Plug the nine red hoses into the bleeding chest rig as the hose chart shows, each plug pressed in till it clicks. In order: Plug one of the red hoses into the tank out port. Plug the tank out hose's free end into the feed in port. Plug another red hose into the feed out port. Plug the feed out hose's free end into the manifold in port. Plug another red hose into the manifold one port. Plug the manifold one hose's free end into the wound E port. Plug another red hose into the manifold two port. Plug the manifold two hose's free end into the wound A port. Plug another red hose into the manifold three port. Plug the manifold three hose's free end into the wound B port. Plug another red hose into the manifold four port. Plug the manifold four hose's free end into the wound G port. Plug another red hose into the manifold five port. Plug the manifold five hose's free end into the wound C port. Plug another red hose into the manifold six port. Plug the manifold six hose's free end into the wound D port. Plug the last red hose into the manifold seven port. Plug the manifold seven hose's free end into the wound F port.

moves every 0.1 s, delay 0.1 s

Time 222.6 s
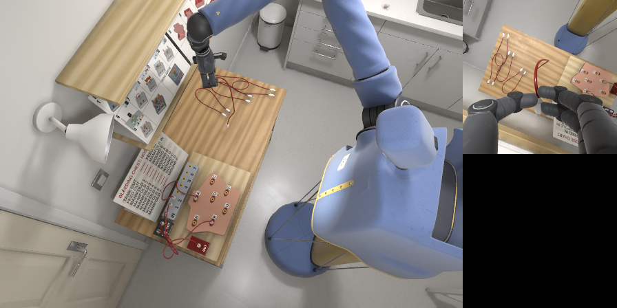C568 R475772447514599500497500400002t500485659i515505662m485513661e565656476

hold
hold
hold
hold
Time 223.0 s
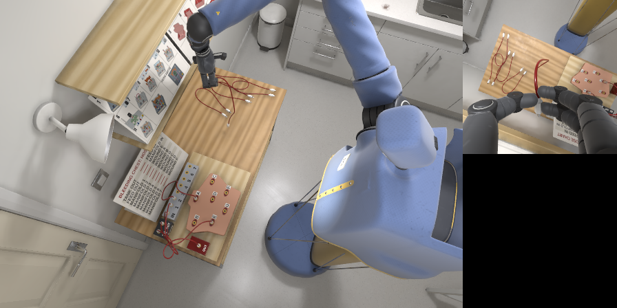C568 R475772447514599500497500400002t500485659i515505662m485513661e565656476

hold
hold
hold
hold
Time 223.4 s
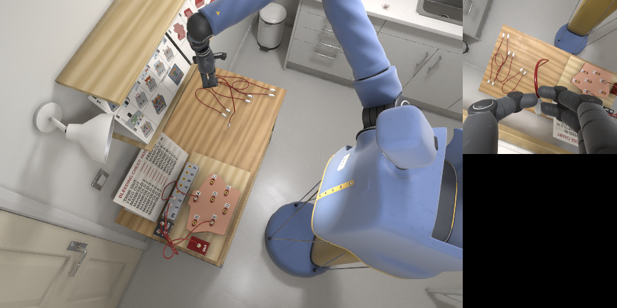C568 R475772447514599500497500400002t500485659i515505662m485513661e565656476

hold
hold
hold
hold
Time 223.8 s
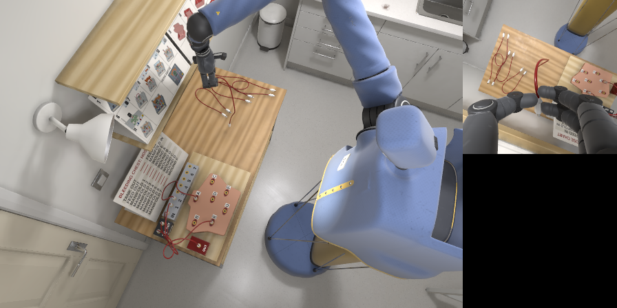C568 R475772447514599500497500400002t500485659i515505662m485513661e565656476

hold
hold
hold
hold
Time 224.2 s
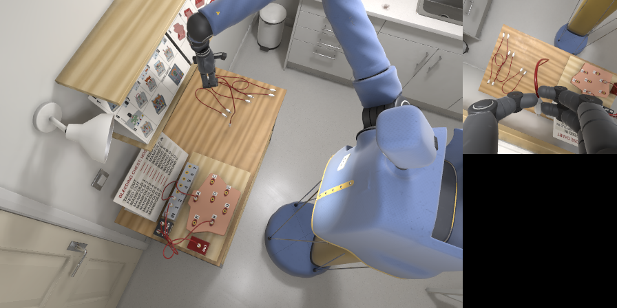C568 R475772447514599500497500400002t500485659i515506662m485513661e565656476

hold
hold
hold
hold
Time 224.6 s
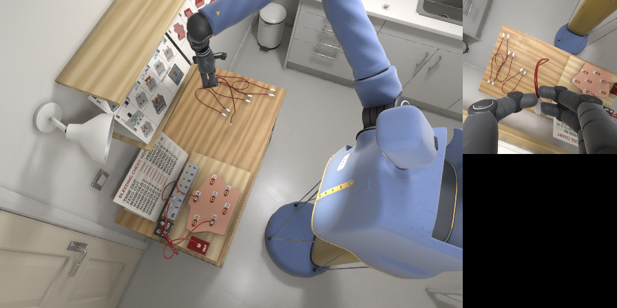C568 R475772447514599500497500400002t500485659i515506662m485513661e565656476

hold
R501498497
R501498495
R500498492
